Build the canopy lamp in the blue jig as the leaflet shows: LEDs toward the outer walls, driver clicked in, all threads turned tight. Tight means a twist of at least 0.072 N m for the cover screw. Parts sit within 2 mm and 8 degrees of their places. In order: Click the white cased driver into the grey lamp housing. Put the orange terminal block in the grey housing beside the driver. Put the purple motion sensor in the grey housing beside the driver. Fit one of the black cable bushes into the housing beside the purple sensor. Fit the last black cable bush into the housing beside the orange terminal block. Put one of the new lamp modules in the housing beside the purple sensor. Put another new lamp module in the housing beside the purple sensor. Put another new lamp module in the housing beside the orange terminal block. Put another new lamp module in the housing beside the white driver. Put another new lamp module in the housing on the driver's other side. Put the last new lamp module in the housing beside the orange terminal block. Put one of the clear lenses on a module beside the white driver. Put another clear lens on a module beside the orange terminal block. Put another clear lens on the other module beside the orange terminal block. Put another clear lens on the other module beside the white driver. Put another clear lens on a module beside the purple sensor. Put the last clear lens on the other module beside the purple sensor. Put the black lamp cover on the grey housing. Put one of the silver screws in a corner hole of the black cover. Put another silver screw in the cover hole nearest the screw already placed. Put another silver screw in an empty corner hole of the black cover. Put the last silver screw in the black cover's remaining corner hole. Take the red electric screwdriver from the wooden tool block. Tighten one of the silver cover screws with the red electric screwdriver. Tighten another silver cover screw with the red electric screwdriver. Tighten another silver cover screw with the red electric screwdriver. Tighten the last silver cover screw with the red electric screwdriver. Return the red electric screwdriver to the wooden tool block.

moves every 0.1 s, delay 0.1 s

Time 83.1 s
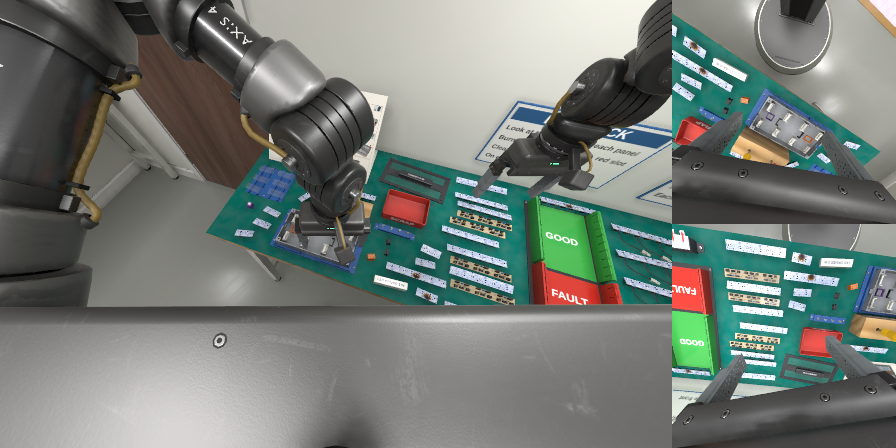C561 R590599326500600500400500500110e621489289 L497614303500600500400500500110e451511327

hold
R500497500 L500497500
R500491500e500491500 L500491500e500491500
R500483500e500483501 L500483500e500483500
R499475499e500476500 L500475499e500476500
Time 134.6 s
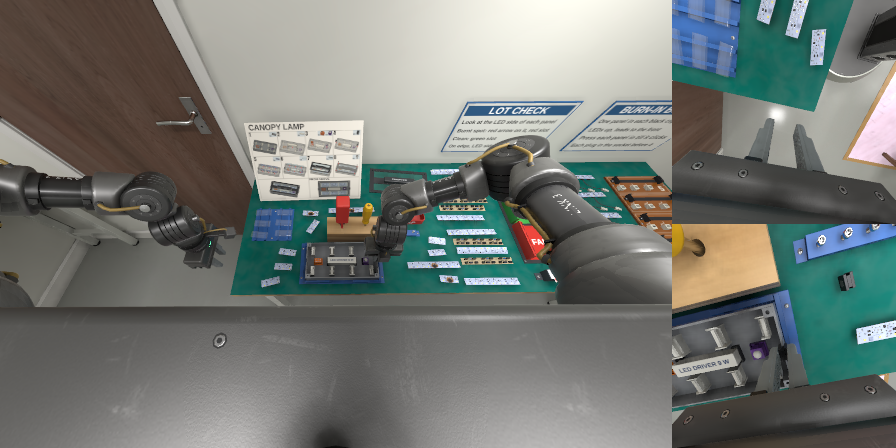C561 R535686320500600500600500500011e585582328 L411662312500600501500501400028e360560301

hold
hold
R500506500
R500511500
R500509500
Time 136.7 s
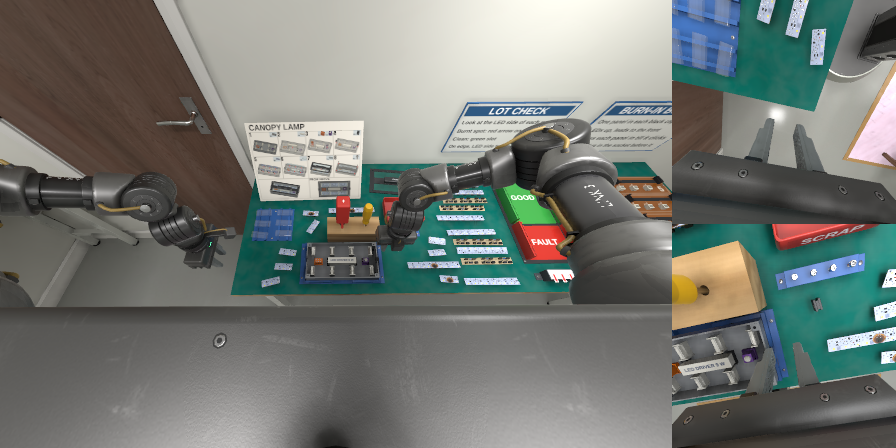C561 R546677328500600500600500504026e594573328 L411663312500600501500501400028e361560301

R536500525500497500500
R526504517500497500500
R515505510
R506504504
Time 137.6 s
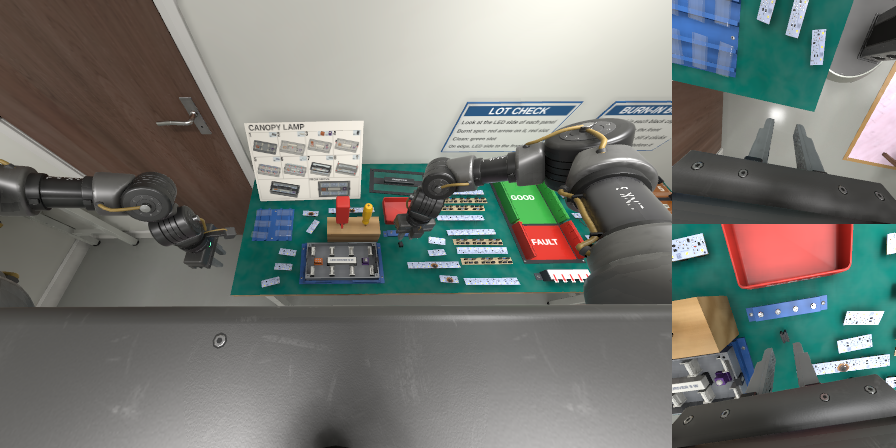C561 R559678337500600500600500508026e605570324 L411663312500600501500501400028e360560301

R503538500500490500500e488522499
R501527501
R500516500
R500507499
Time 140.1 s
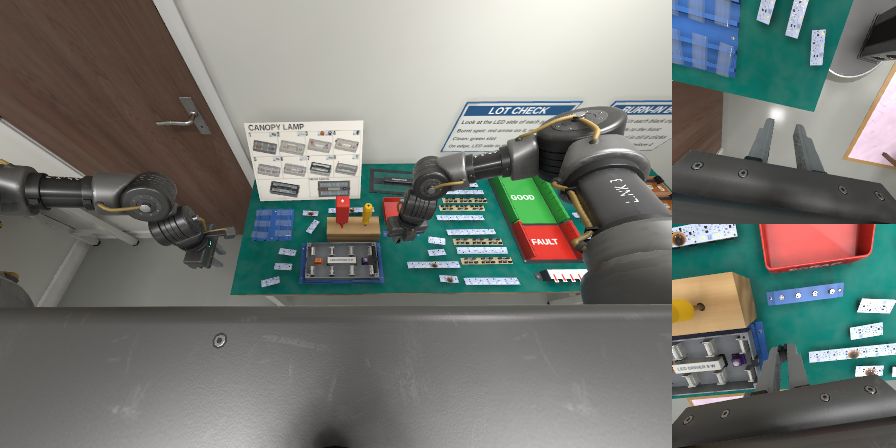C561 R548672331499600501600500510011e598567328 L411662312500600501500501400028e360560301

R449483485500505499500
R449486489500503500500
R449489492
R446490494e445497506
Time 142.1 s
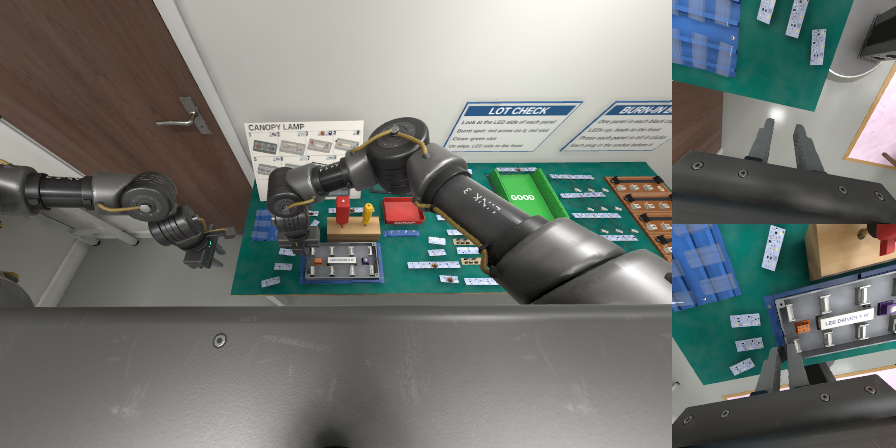C561 R473669320500600500600500501011e527572326 L411662312500600501500501400028e361560301

R501520500
R501521500e500519493
R500520500e501518493
R500513500e500513495
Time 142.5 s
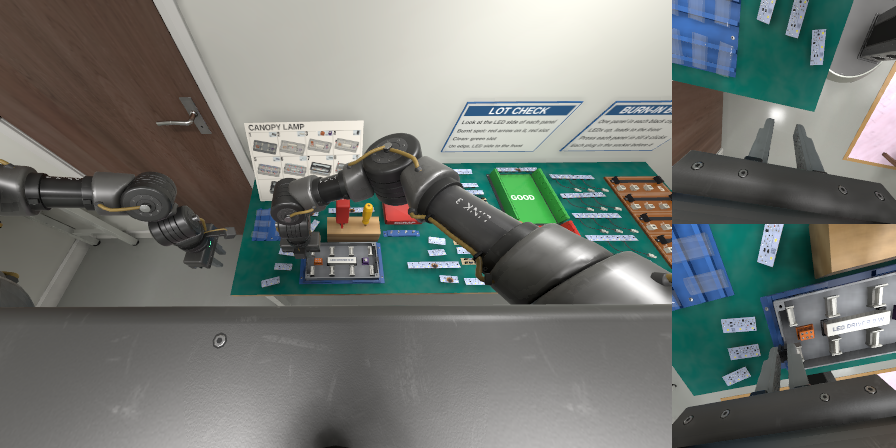C561 R473678320500600500600500501011e526579323 L411662312500600501500501400028e360560301

R500505500
hold
hold
hold
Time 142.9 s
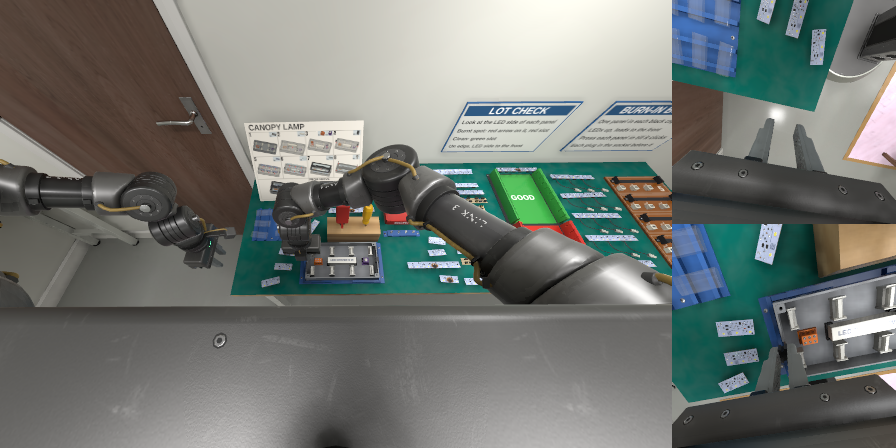C561 R473681320500600500600500501011e526582322 L411662312500600501500501400028e360560301

R501505500
R501509500
R500509500
R500507500
R500506500
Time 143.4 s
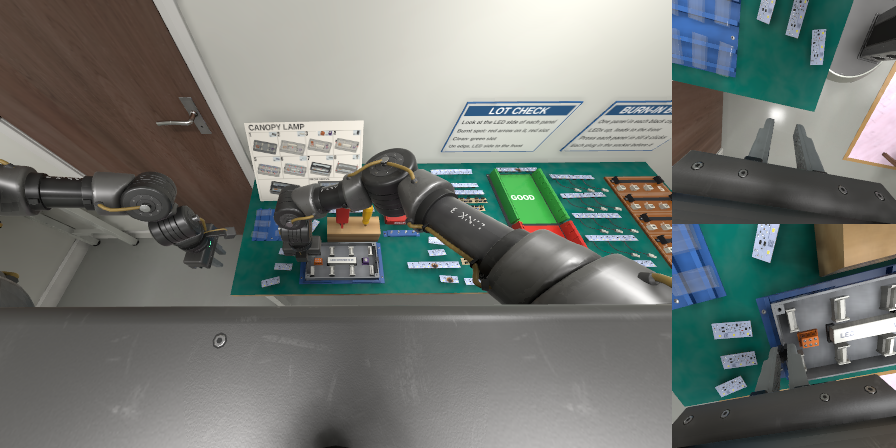C561 R473684320500600500600500501011e526584321 L411662312500600501500501400028e360560301

R500505500
R500504501e501506497
hold
hold
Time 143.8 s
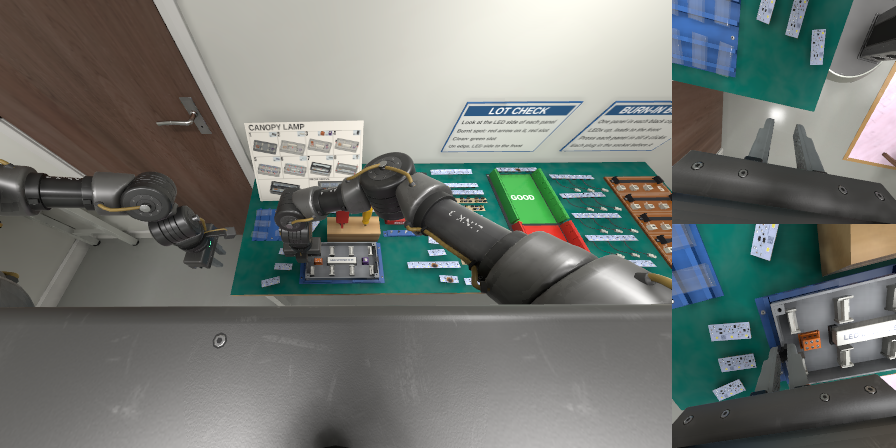C561 R473686321500600500600500501011e526586320 L411662312500600501500501400028e360560301

hold
R501505500
R501510500
R500509500
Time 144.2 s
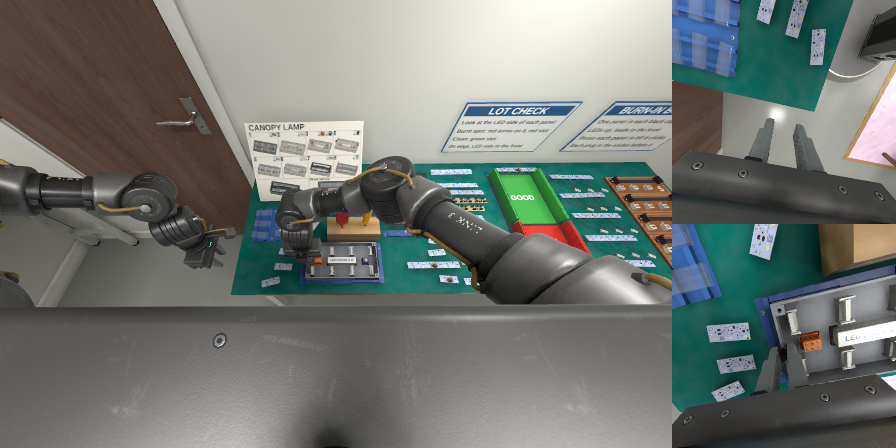C561 R473688321500600500600500501011e526587320 L411663312500600501500501400028e361561301

hold
R500502500
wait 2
R500502500500500500510
R500502500500500500507
hold
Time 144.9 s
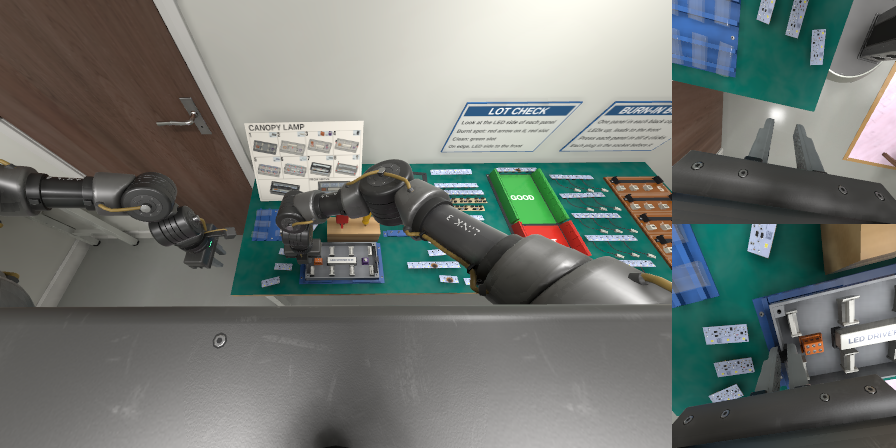C561 R473689321500600500600500501011e525588319 L411663312500600501500501400028e360561301

hold
R500500500
hold
R500492500
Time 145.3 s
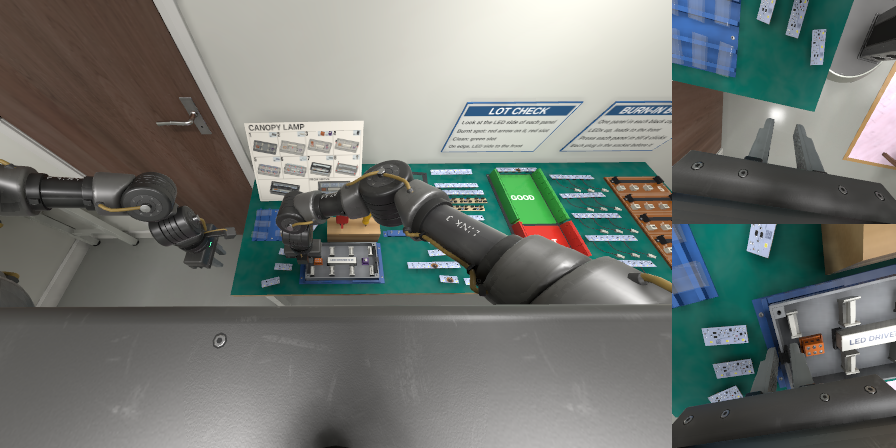C561 R473690320500600500600500501018e525588318 L411663312500600501500501400028e361560301

R500479500
R500464500
R500452500
R501445500
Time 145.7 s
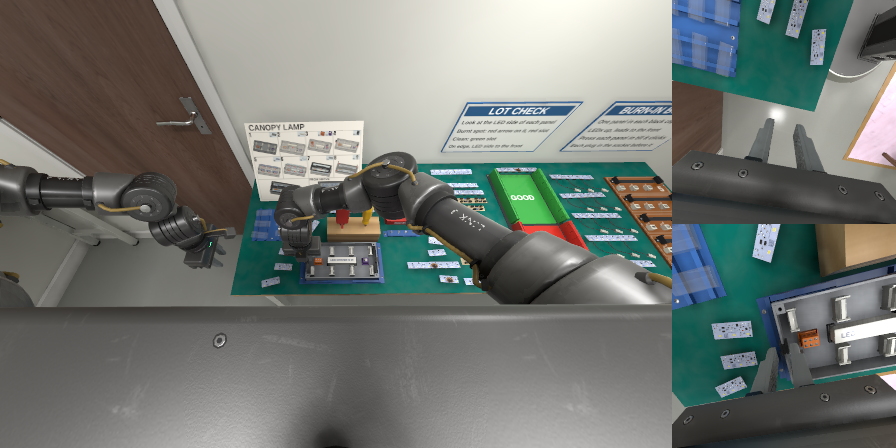C561 R473682320500600500600500501018e527584321 L411663312500600501500501400028e361560301

R502443500e506461516
R510454501500503499514e509460515
R524470502500509498500e517468514
R539488503499515498500e529475515
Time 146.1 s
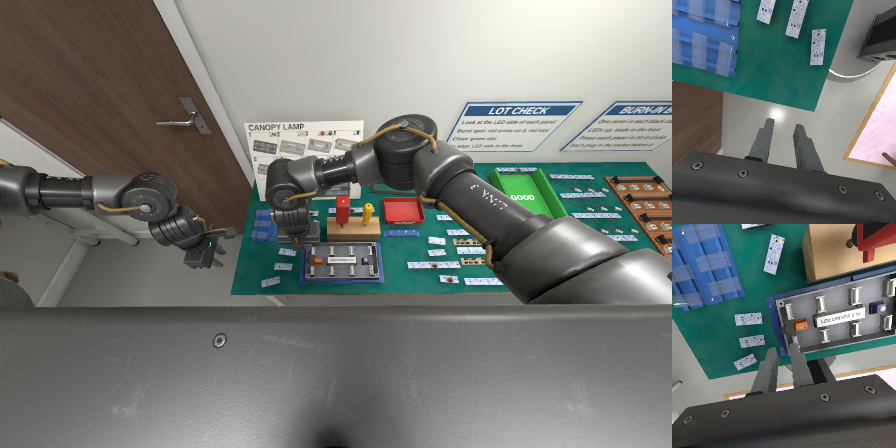C561 R475660321500600501600500499018e530569328 L411662312500600501500501400028e361560301

R551501504498518498500e538487514
R557508505499520497500e546497512
R559510505499521497500e549504509
R559511504499521497500 L500500500
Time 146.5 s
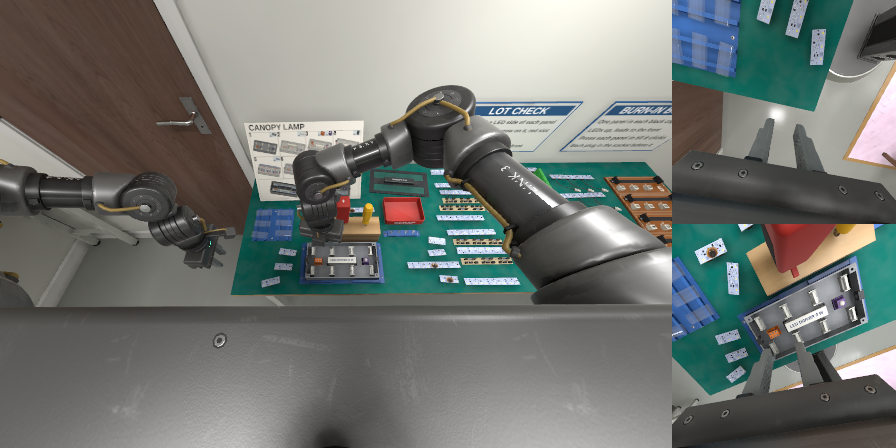C561 R493659322502600500597498476032e544563333 L411663312500600501500501400028e360560301

R558510504499521498500
R558511503498520498500
R558511504498520498500
R558511504498521498500
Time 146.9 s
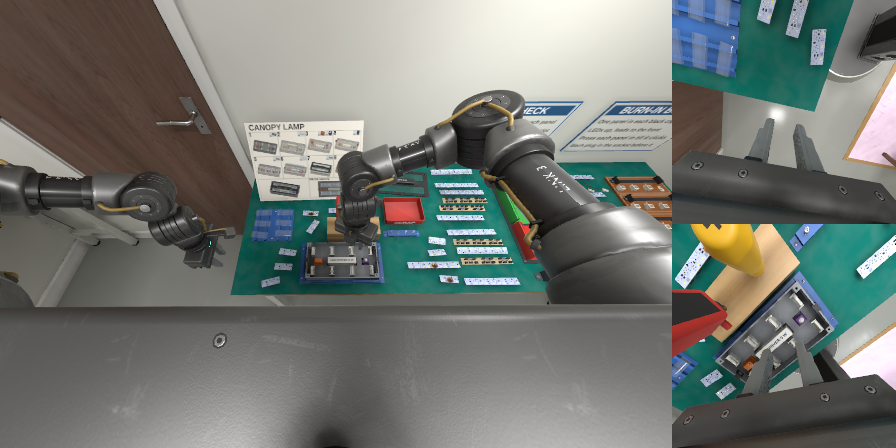C561 R517663324505600497586494449032e566566335 L411662312500600501500501400028e361560301

R557510504499521498500
R557510504498521498500e551502488
R557510504498521498500e552500485
R557510504498520498500e551500482
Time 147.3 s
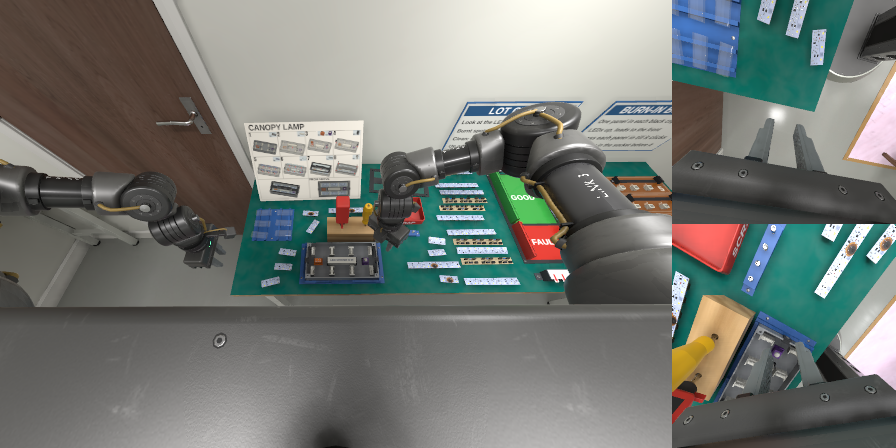C561 R540667325506600493567491426032e588568331 L411662312500600501500501400028e360560301

R557511503498520498500e550504478
R557510504498520499500e548505475
R557510504498521499500e545503474
R557510504498521499500e540500474
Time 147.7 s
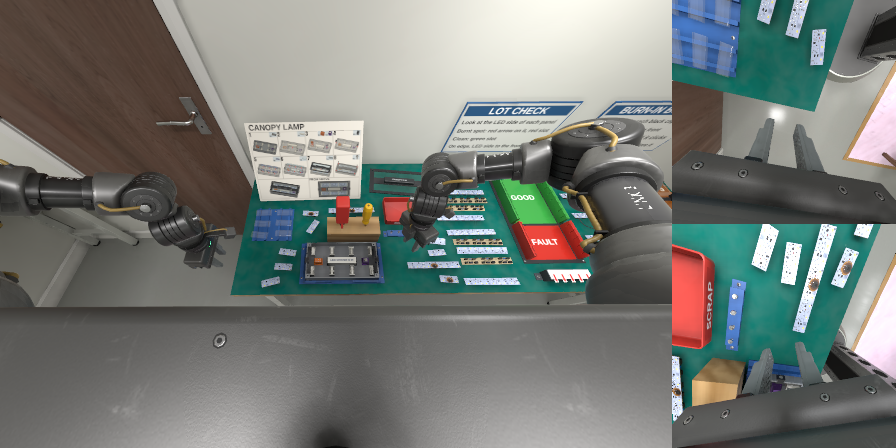C561 R563671327505599488542487410032e609569322 L411662312500600501500501400028e360560301

R556510504498521499500e535499475
R549510503498518499500
R538511502498514500500
R523509502499509500500
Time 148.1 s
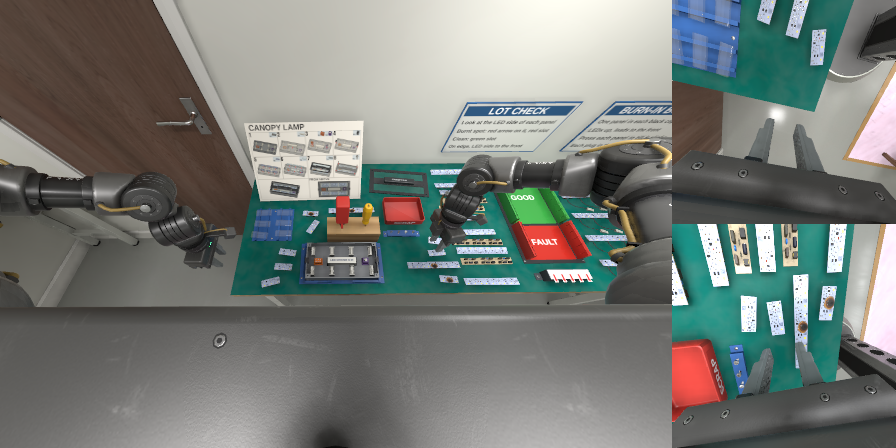C561 R586676328503599484515484403032e623570312 L411663312500600501500501400028e360560301

R510506502
R502503500
hold
hold
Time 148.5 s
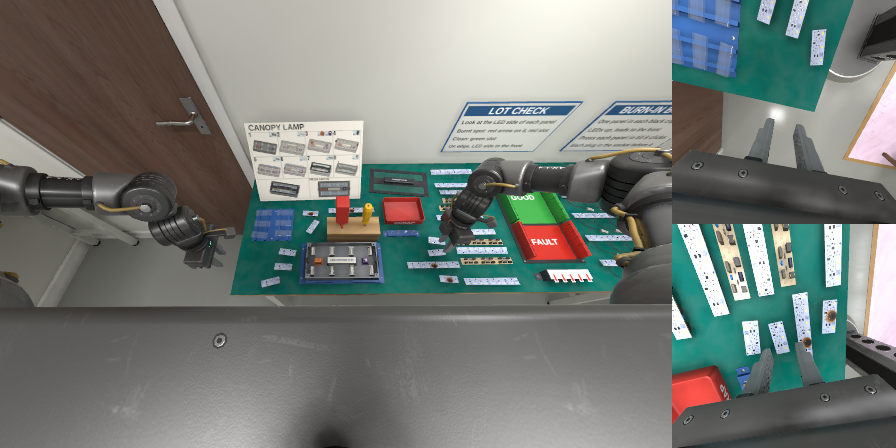C561 R592679329501598483507483402032e626571310 L411663312500600501500501400028e360560301

R500500500
hold
hold
hold
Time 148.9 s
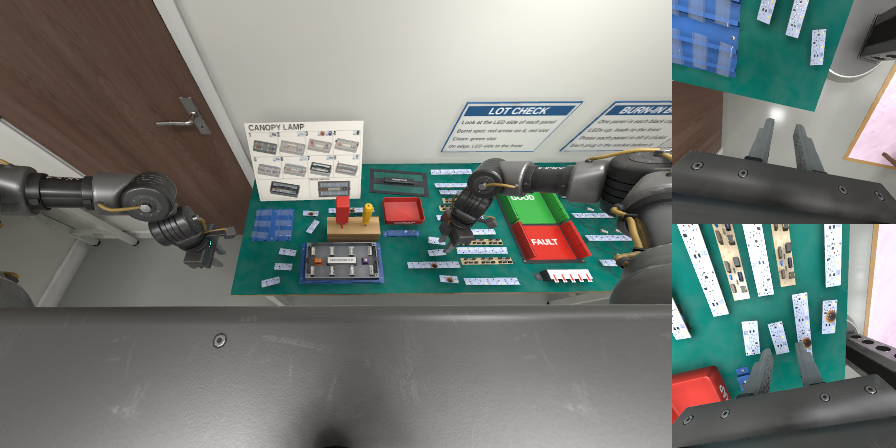C561 R592679329501598483507483402032e626571310 L411662312500600501500501400028e360560301

R499518500
R499535499
R500538499500499500500
R500528500
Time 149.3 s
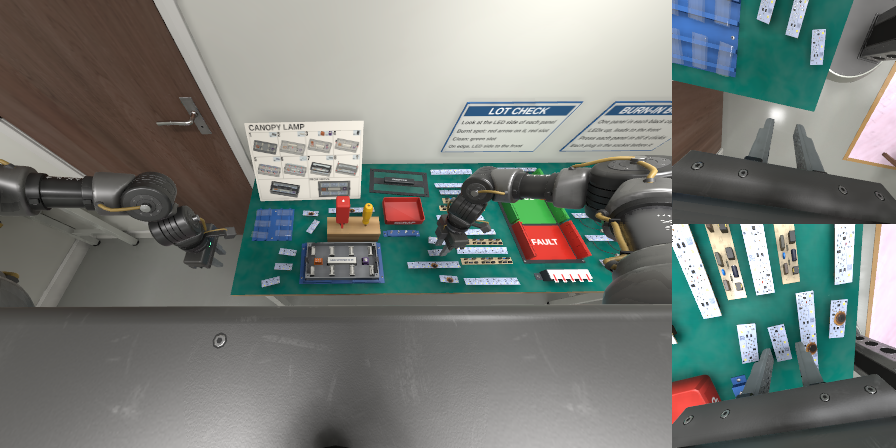C561 R592688329501598482508482402032e623575310 L411663312500600501500501400028e360560301

R500516500501500500500
R500507499
hold
R500501500
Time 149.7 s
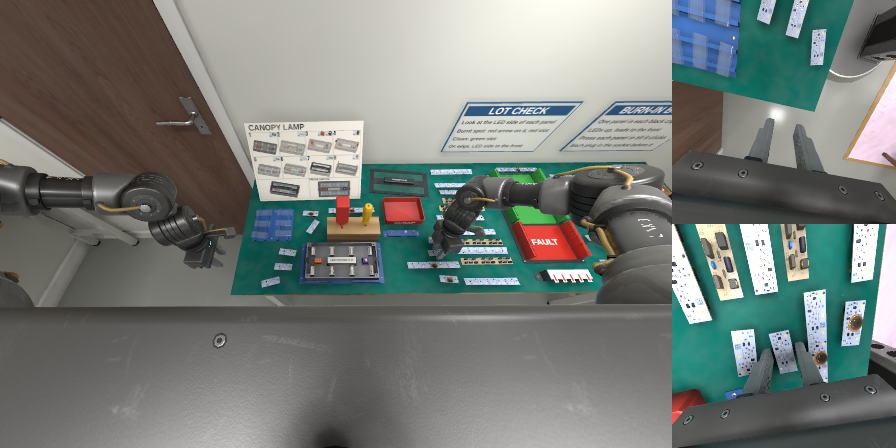C561 R592694329501599483508483402032e620581310 L411663312500600501500501400028e360560301

R500500500500500500487
R500500500
hold
hold
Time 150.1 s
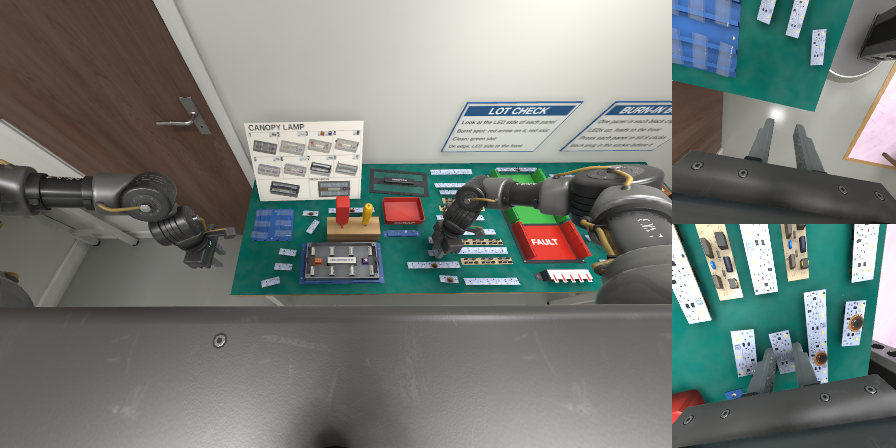C561 R592694329501599483508483402025e620581310 L411663312500600501500501400028e360560301

R500500500
R500500500500500500494
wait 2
R500492500
R500483500
R497468500e510478501
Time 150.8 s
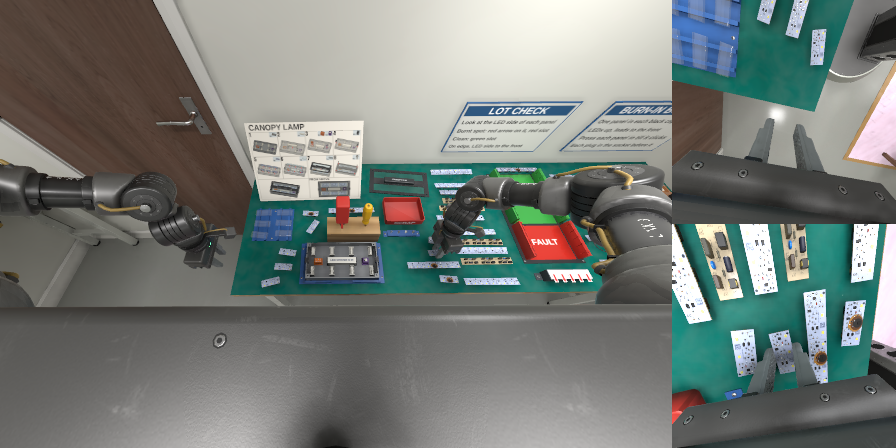C561 R592693328501599483508483402024e621580310 L411663312500600501500501400028e360560301

R492460497e510474502
R477467494501501500500e503482504
R462483490502501500500e492496508
R450494488503501500500e482506513
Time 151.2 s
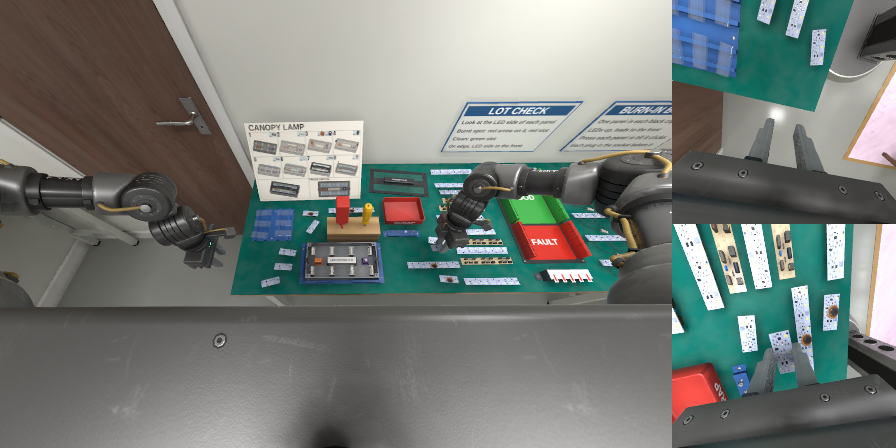C561 R588680328501599484507484402024e624572311 L411663312500600501500501400028e360560301

R446499486504502500500e476511515
R445501486504502500500e472513516
R444501486504502501500e466514517
R445501486503501501500
